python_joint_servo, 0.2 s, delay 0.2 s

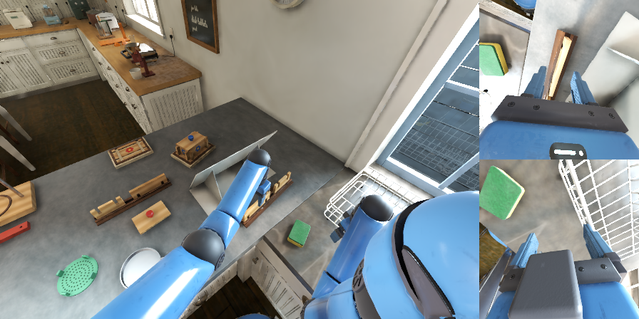R joints 55 -3 126 1 -115 -56, 280 -488 122, 10 -11 -99, 3 -99 11, 92. L joints -46 49 48 0 -97 -12, 513 -223 134, 0 0 -100, 85 53 0, 50. Torso joints 816. Base. Head -19 46. Camera 109 -21 827, 66 -22 -72, -32 -95 0
right.servo_j([0.963, -0.048, 2.192, 0.026, -2.000, -0.981])
right.gripper.move(0.092)
left.servo_j([-0.799, 0.859, 0.834, -0.004, -1.698, -0.215])
left.gripper.move(0.050)
torso.move(0.816)
base.move(0.000, 0.000, 0.000)
head.move(-0.323, 0.806)

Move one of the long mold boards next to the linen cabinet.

right.servo_j([0.973, -0.040, 2.181, 0.008, -1.985, -0.969])
right.gripper.move(0.094)
left.servo_j([-0.816, 0.959, 0.634, -0.006, -1.590, -0.297])
base.move(0.000, 0.000, 0.001)
